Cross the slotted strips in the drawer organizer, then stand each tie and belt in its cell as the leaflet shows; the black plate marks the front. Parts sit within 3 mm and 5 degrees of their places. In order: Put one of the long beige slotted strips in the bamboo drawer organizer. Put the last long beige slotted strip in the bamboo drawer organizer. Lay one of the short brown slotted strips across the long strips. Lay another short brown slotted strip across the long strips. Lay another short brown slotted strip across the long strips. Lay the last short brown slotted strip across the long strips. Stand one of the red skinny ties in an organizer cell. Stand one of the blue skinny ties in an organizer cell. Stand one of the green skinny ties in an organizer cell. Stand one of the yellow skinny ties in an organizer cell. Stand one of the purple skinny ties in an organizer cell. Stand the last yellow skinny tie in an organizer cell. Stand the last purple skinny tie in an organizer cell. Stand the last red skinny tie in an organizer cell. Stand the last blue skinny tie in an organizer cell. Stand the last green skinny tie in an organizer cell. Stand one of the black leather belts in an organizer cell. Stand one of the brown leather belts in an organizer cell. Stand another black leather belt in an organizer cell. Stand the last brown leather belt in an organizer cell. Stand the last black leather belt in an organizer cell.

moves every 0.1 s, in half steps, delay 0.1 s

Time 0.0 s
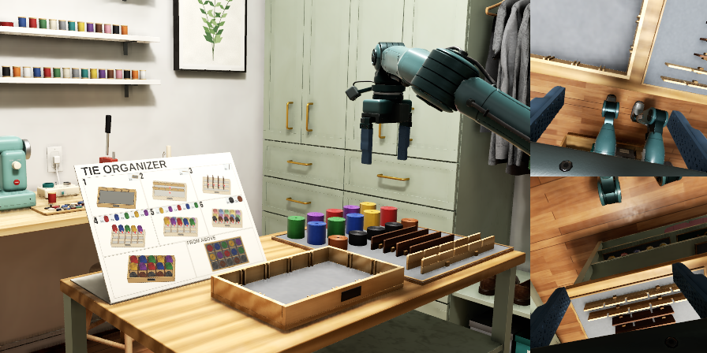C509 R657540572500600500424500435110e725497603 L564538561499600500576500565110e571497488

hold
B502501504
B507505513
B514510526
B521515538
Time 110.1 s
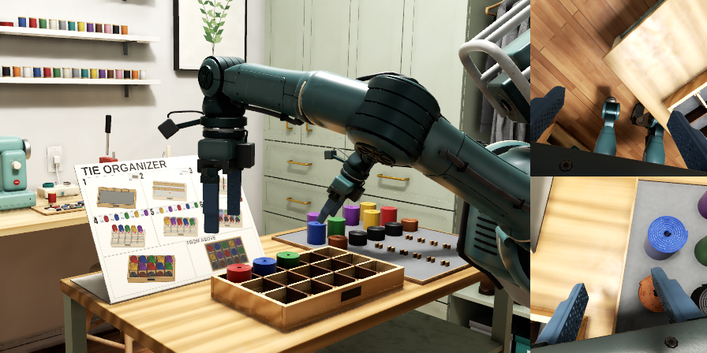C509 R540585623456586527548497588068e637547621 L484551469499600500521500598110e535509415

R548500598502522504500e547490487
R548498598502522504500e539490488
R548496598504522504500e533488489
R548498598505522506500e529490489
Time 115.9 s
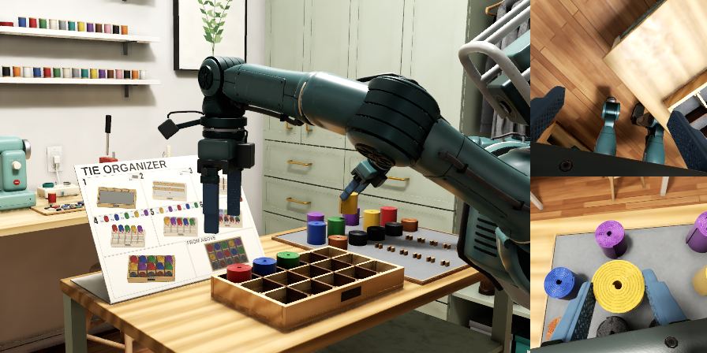C509 R557578654448576539560500580051e658541613 L484551469499600500521500598110e535509415

R455500394500472500500e487508507
R455500394500470500500e483510510
R455500394500470500500
R455502396500472500500
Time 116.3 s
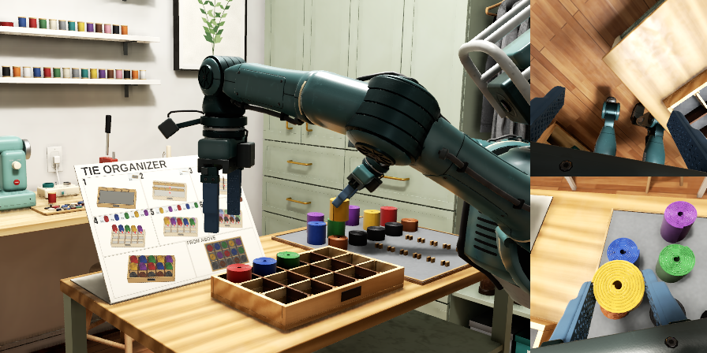C509 R548578631441576527541500591051e656542615 L484551469499600500521500598110e535509415

R455500396498472500500
R457500396498470500500
R457500394500472500500
R457500394500472500500
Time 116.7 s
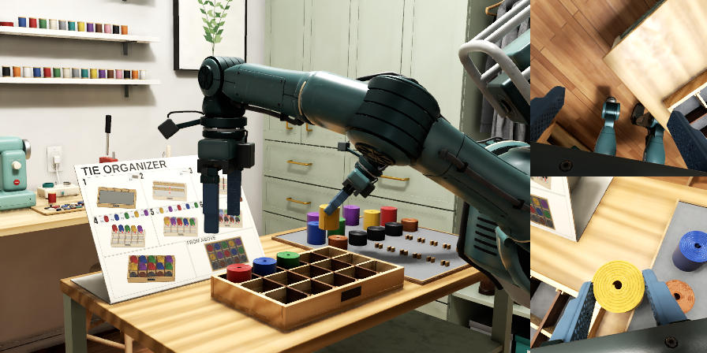C509 R539578608437577513521500598051e648544618 L484551469499600500521500598110e535509415

R457500396500472500500
R458500398500472500500
R460502399500474500500
R465508409500478500500
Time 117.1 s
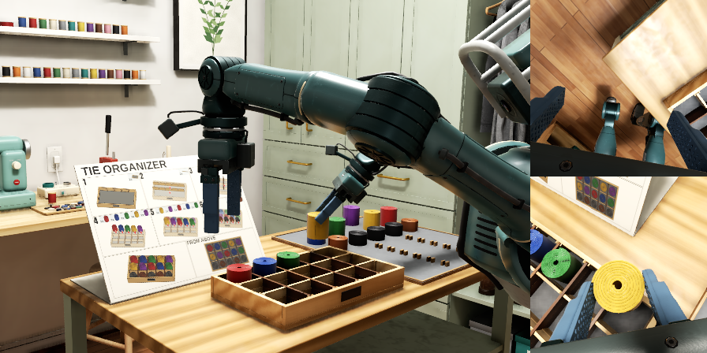C509 R530578585436577500500500600051e633548621 L484551469499600500521500598110e535509415

R476522440500486500500
R489534473498494500500
R497530492
R500520500500498500500
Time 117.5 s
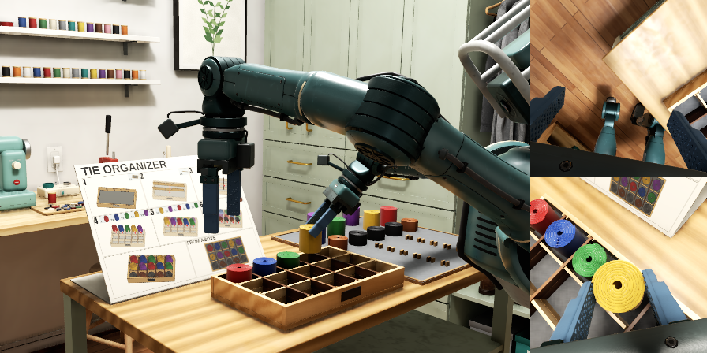C509 R526583574436577494491501600051e621552622 L484551469499600500521500598110e535509415

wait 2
R500500500
hold
R500502500
R500516500
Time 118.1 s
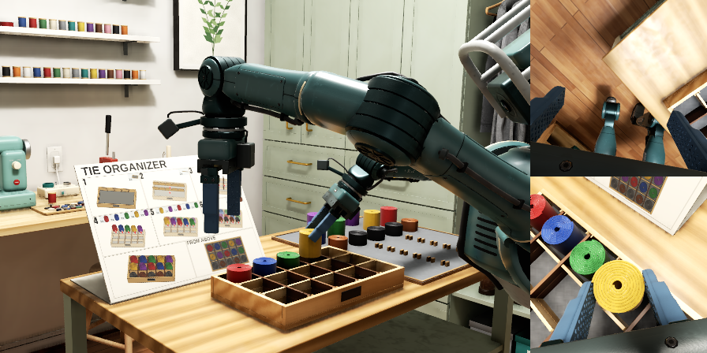C509 R526585574436577494491500600051e621552622 L484551469499600500521500598110e535509415

R498530502
R498540502
R500542500
R500532500
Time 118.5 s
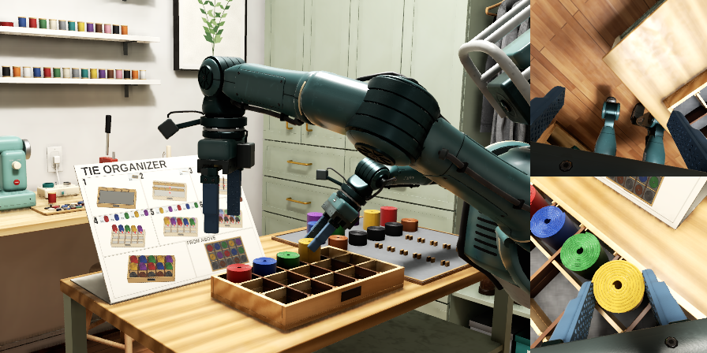C509 R525591574436577494490500600051e622553622 L484551469499600500521500598110e535509415

R500520500
R500510500
hold
hold
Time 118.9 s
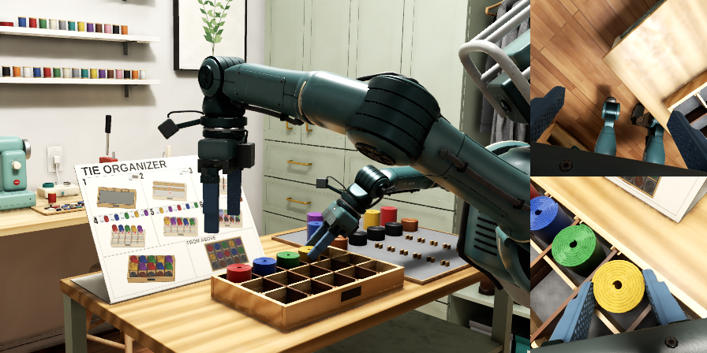C509 R525596574436576494491500600051e622554622 L484551469499600500521500598110e535509415

R500502500500502500510
hold
R500500500500500500500
hold
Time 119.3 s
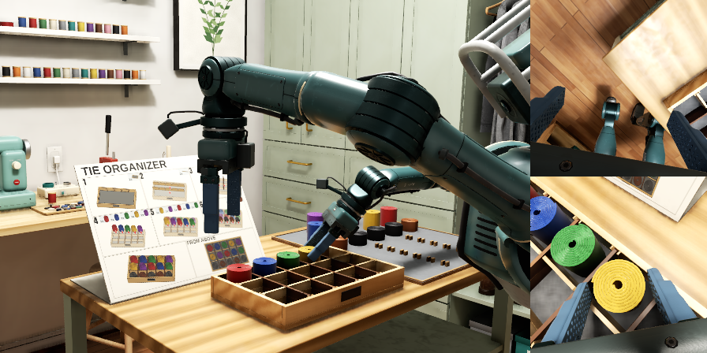C509 R525596574436576494491501600061e622554622 L484551469499600500521500598110e535509415

R500488500
R500468500
R506454516500504500500
R515450545498510498500
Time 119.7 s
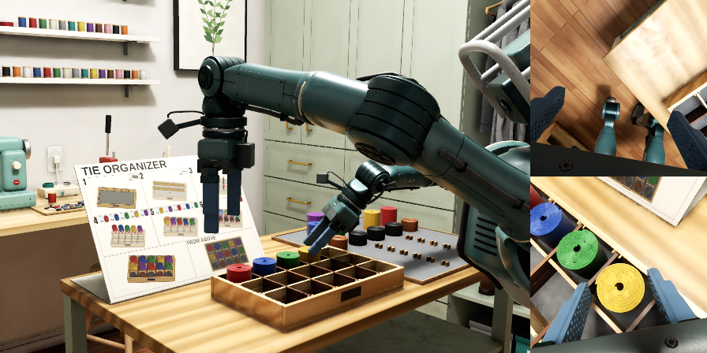C509 R525593574436576494491500600061e622554622 L484551469499600500521500598110e535509415

R526462576498518496500
R532480595498524496500
R535496605500526496500
R535500607500526496500
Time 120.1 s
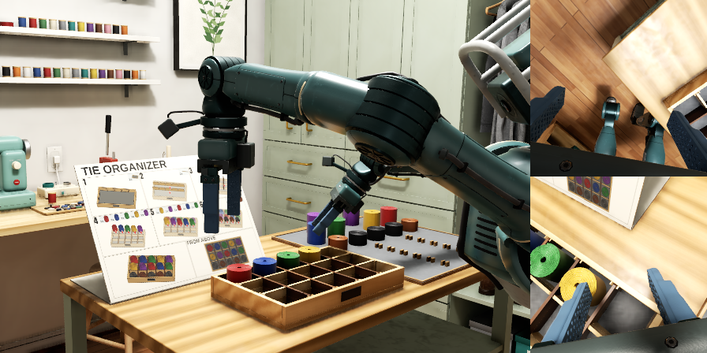C509 R531585592437578502506502600061e632549621 L484551469499600500521500598110e535509415

R535498605498526496507e553484491
R535498605498526496500e547490489
R535500607498528496500e537494490
R537500607500528496500e531494491
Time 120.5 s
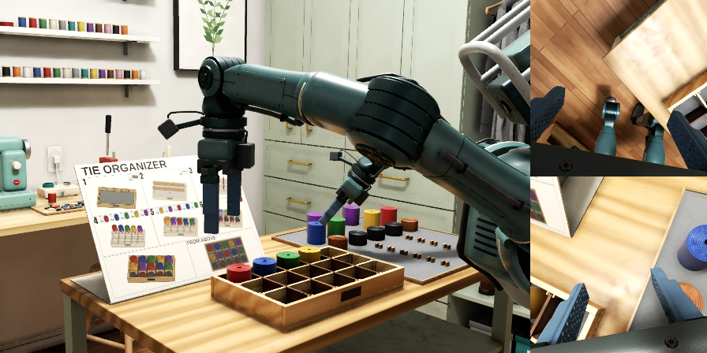C509 R538585615441580513525503597068e644545619 L484551469499600500521500598110e535509415

R537500605500528496500e521492492
R537500605498528496500
R537500605497528494500
R537498605499526494500
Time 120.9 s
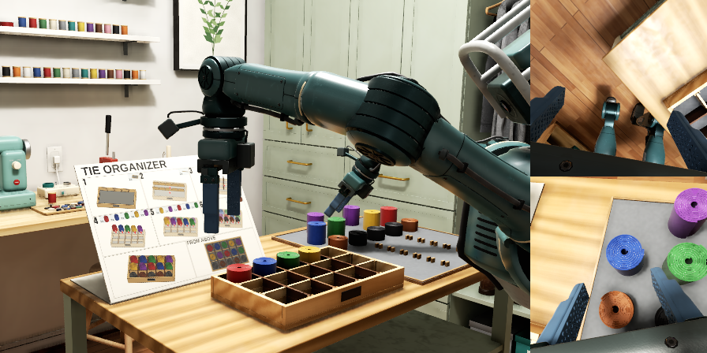C509 R546585638447582523545504589068e650543617 L484551469499600500521500598110e535509415

R537498605500526496500
R537498605498528496500
R536498603498528496500
R536500603500526496500
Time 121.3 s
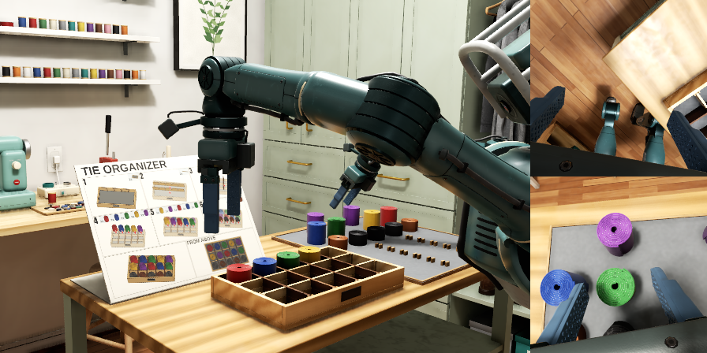C509 R553584661456584532562503578068e649543618 L484551469499600500521500598110e535509415

R536500603500526496500
R537498605500528496500
R536498603500528496500
R536498601500526496500
